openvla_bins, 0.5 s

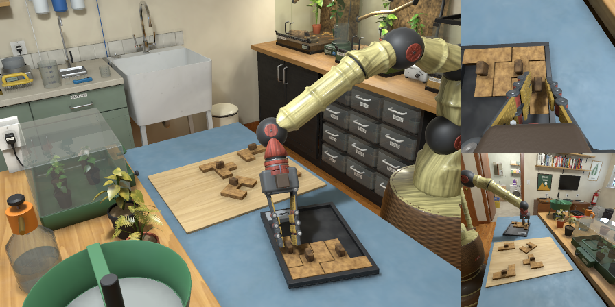R 147 217 1084, 13 98 -14, -99 12 -11, 27. Base. Camera 1524, -6 -89 -44

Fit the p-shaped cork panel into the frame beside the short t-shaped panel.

101 78 131 145 145 168 77 128 128 128
